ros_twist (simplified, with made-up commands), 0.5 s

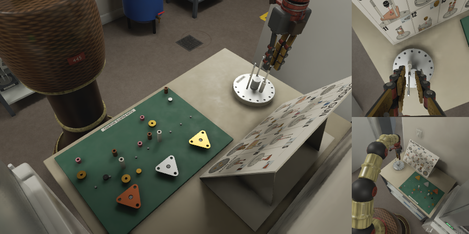R 682 428 154, 0 0 -100, -39 -92 0, 20. Base. Camera 935 -236 666, -45 44 -78, 68 73 2

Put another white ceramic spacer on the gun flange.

twist: {linear: {x: -0.034, y: -0.157, z: 0.042}, angular: {x: 0.01, y: 0.00, z: 0.08}}
gripper: {position: 0.027}
cmd_vel: {linear: {x: 0.000, y: 0.000}, angular: {z: 0.000}}
